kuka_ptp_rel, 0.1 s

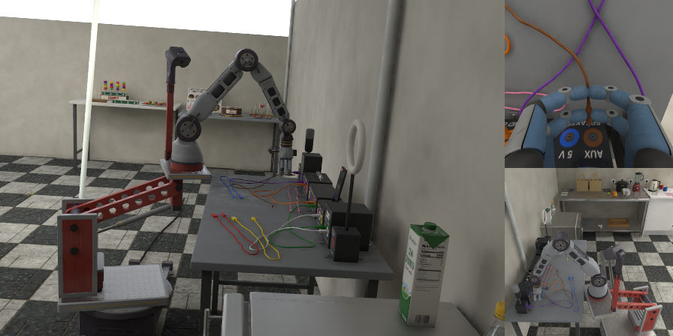R joints 10 32 118 -2 29 -83, 773 -88 851, 3 -2 -100, 26 97 -1, 0, tips 19 -7 131, 18 6 132, -18 10 130, -18 -11 131. Torso joints 389. Base. Camera -94 -2401 1420, 28 94 -21, 96 -27 7

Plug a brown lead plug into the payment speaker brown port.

PTP_REL {A1 0.07, A2 0.45, A3 -0.67, A4 0.02, A5 0.23, A6 -0.09}
SET_index({index_x 0.0, index_y 0.0, index_z -1.0})
SET_middle({middle_x 0.0, middle_y -1.0, middle_z -1.0})
